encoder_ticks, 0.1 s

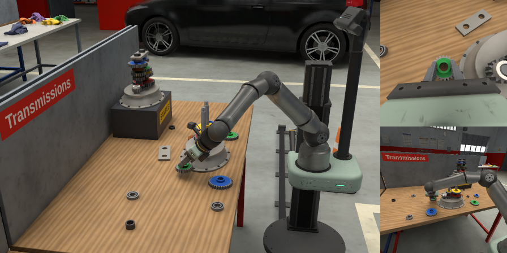R joints 66 40 37 79 -69 70 99, 421 -545 58, -23 -63 -74, -94 34 0, 34. Torso joints 318. Camera 1920 -252 863, -91 -16 -39, -17 99 -2
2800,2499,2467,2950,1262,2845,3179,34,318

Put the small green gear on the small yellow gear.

2831,2447,2496,2951,1291,2855,3119,24,317
